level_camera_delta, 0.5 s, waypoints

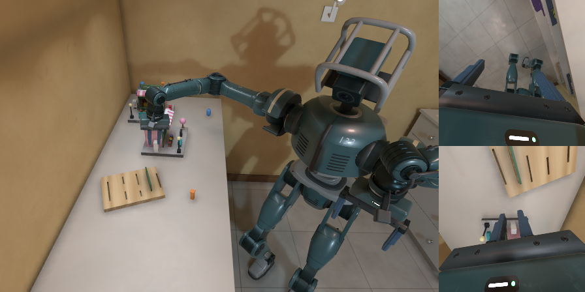R -221 685 913, -9 100 0, -96 -9 -26, 25. L 371 514 391, 0 100 0, -73 0 68, 110. Base. Camera 1624, 5 60 80, 100 -7 0

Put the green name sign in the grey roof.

R488567399501486490500 L500500500
